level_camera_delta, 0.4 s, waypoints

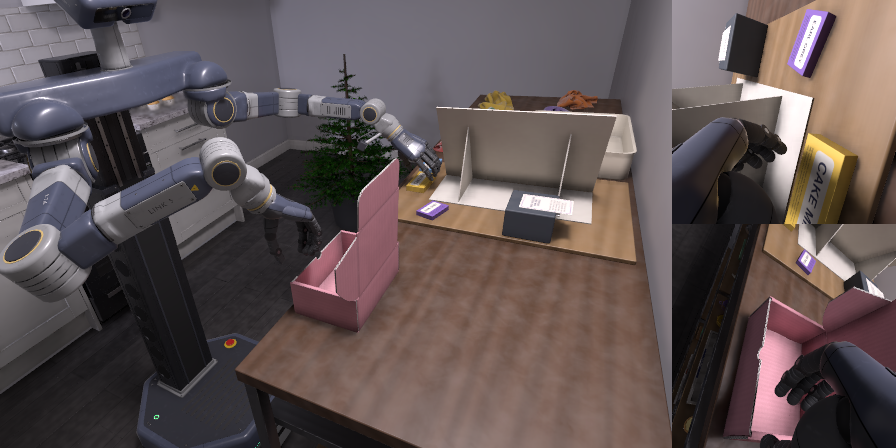R -122 446 689, 1 99 -12, 74 7 66, 37, tips 15 21 124, 21 73 126, 4 73 125, -13 73 122, -27 75 110. L 223 525 1227, 41 87 28, -57 0 82, 85, tips 15 3 124, 21 -97 126, 4 -97 125, -12 -97 121, -27 -97 106. Base. Camera 587, -4 49 87, 100 8 0

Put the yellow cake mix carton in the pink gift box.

R500500499500499500499t501499501i500500500r500500500l500501500 L506531506500499500499t500500500i499500500m500500500r500500500l500500500 B500500500
